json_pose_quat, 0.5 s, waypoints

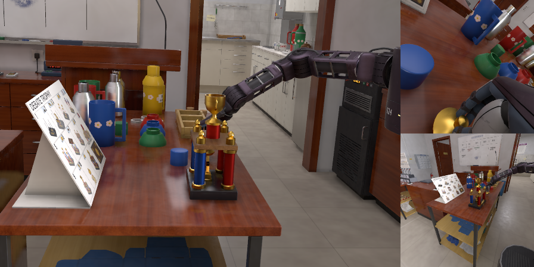R 573 -412 815, 0 0 -100, 76 -65 0, 9, tips 13 26 105, 20 48 106, 5 47 105, -8 35 49, -18 34 45. Base. Camera 772 1209 1245, -10 -97 -23, -99 10 5
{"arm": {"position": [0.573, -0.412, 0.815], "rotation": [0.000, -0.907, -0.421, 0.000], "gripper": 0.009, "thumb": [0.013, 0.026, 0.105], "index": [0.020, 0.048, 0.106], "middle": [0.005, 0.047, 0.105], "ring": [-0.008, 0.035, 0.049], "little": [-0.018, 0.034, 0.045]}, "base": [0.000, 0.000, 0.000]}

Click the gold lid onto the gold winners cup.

{"arm": {"position": [0.574, -0.396, 0.951], "rotation": [0.000, -0.853, -0.522, 0.000], "gripper": 0.000, "thumb": [0.014, 0.034, 0.103], "index": [0.019, 0.043, 0.104], "middle": [0.005, 0.045, 0.104], "ring": [-0.009, 0.035, 0.048], "little": [-0.018, 0.034, 0.044]}}
